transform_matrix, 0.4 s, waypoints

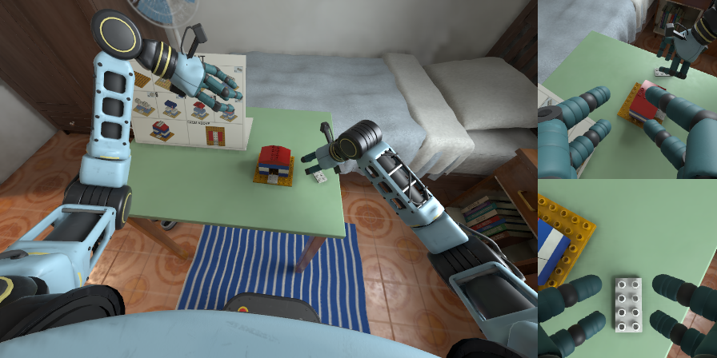R 558 -99 762, 41 22 -88, 47 -88 0, 38, tips 19 -27 112, 19 27 111, -19 27 112, -19 -27 111. L 555 154 985, 35 -68 -64, -89 -46 0, 31, tips 19 24 131, 19 -23 131, -19 -24 131, -19 24 131. Base. Camera 126 9 1260, 58 7 -82, 12 -99 0
right matrix: 0.778 0.474 0.412 0.558 0.420 -0.881 0.219 -0.099 0.466 0.002 -0.885 0.762; gripper: 0.038; thumb: 0.019 -0.027 0.112; index: 0.019 0.027 0.111; middle: -0.019 0.027 0.112; ring: -0.019 -0.027 0.111
left matrix: 0.296 -0.889 0.350 0.555 -0.572 -0.458 -0.680 0.154 0.765 0.001 -0.644 0.985; gripper: 0.031; thumb: 0.019 0.024 0.131; index: 0.019 -0.023 0.131; middle: -0.019 -0.024 0.131; ring: -0.019 0.024 0.131
base: 0.000 0.000 0.000

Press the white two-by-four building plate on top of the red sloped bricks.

right matrix: 0.775 0.478 0.413 0.563 0.423 -0.878 0.222 -0.098 0.469 0.003 -0.883 0.731; thumb: 0.019 -0.028 0.112; middle: -0.019 0.028 0.112
left gripper: 0.032; index: 0.019 -0.024 0.131
base: 0.000 0.000 0.001
